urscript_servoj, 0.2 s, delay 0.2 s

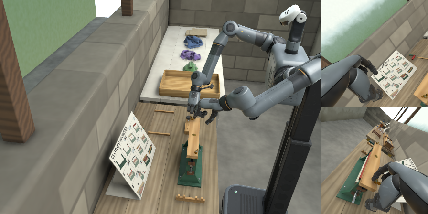R joints 105 32 -135 97 38 13 58, 509 58 243, 0 2 -100, 9 100 2, 33, tips 16 11 123, 26 79 125, 6 44 75, -13 40 67. L joints 34 146 -72 119 24 30 83, 443 491 511, 28 -7 -96, -93 24 -28, 26, tips 16 -18 124, 26 -75 125, 6 -44 75, -13 -40 67. Torso joints 827. Base. Camera 396 1559 1225, 18 -83 -53, -97 -23 2
servoj([1.8343, 0.5642, -2.3516, 1.6994, 0.6555, 0.2340, 1.0173]) # right
rq_move(166) # right
set_thumb([0.016, 0.011, 0.123]) # right
set_index([0.026, 0.079, 0.125]) # right
set_middle([0.006, 0.044, 0.075]) # right
set_ring([-0.013, 0.040, 0.067]) # right
servoj([0.5978, 2.5488, -1.2533, 2.0849, 0.4167, 0.5206, 1.4438]) # left
rq_move(187) # left
set_thumb([0.016, -0.018, 0.124]) # left
set_index([0.026, -0.075, 0.125]) # left
set_middle([0.006, -0.044, 0.075]) # left
set_ring([-0.013, -0.040, 0.067]) # left
set_torso([0.827])
set_base([0.000, 0.000, 0.0000])

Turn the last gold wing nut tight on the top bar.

servoj([1.8400, 0.5231, -2.3549, 1.6612, 0.6675, 0.2473, 1.0369]) # right
rq_move(158) # right
set_thumb([0.016, 0.012, 0.123]) # right
set_index([0.027, 0.086, 0.125]) # right
servoj([0.5965, 2.5473, -1.2521, 2.0834, 0.4165, 0.5204, 1.4446]) # left
set_index([0.026, -0.075, 0.124]) # left
set_base([0.000, 0.000, 0.0003])
